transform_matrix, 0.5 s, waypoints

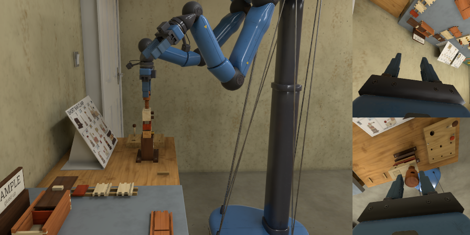R 582 73 305, 1 1 -100, -13 -99 -1, 43. L 543 484 506, 66 39 -64, -50 87 1, 52. Base. Camera 499 1584 540, -4 -97 -23, -100 4 0
right matrix: 0.991 -0.135 0.011 0.582 -0.135 -0.991 0.008 0.073 0.010 -0.009 -1.000 0.305; gripper: 0.043
left matrix: -0.558 -0.499 0.663 0.543 -0.316 0.867 0.386 0.484 -0.767 0.006 -0.641 0.506; gripper: 0.052
base: 0.000 0.000 0.000

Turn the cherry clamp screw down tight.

right matrix: 0.969 0.249 0.009 0.582 0.249 -0.969 0.012 0.074 0.011 -0.009 -1.000 0.305; gripper: 0.020
